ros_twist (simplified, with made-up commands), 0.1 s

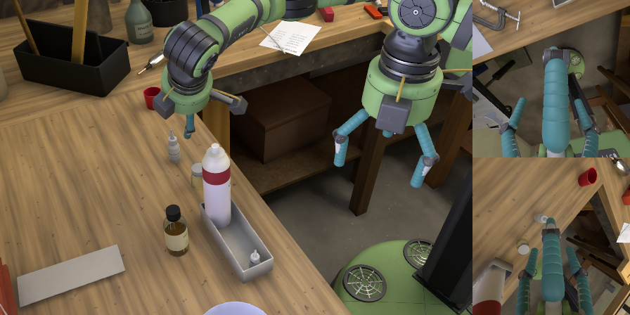R 575 -376 139, -15 -46 -88, -27 -83 48, 62. L 482 -6 245, 0 0 -100, 0 -100 0, 102. Camera 918 244 677, -45 -59 -68, -80 61 0

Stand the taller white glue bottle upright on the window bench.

right_twist: {linear: {x: -0.003, y: -0.003, z: 0.010}, angular: {x: 0.00, y: 0.00, z: 0.00}}
right_gripper: {position: 0.062}
left_twist: {linear: {x: 0.000, y: -0.001, z: 0.000}, angular: {x: 0.00, y: 0.00, z: 0.00}}
left_gripper: {position: 0.102}
